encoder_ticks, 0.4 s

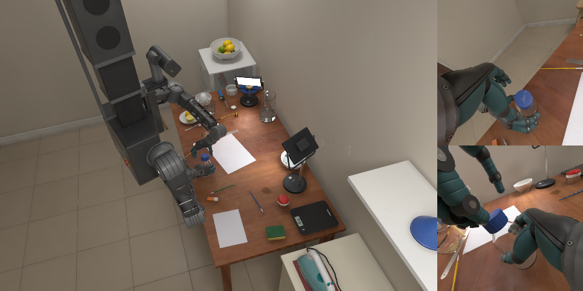R joints 5 17 -75 93 -56 -59 155, 355 81 816, 47 67 -58, 82 -58 -1, 57, tips 13 11 124, 21 82 125, 5 84 125, -11 85 122. L joints 71 19 -102 95 -86 101 41, 351 76 930, 1 0 -100, 79 -62 1, 78, tips 15 0 125, 21 -94 126, 4 -93 126, -13 -94 122. Torso joints 468. Base. Camera -224 -1161 2388, 34 61 -72, 84 -54 -7
2101,2245,1194,3105,1416,1376,3813,57,13,11,124,21,82,125,5,84,125,-11,85,122,2861,2265,882,3125,1072,3202,2519,78,15,0,125,21,-94,126,4,-93,126,-13,-94,122,468,0,0,2048

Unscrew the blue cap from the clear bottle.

2103,2244,1195,3102,1414,1376,3814,42,18,66,104,20,48,116,5,67,121,-11,74,121,2994,2179,703,3250,905,3191,2156,80,15,1,125,21,-95,126,4,-94,126,-13,-95,122,467,0,0,2048
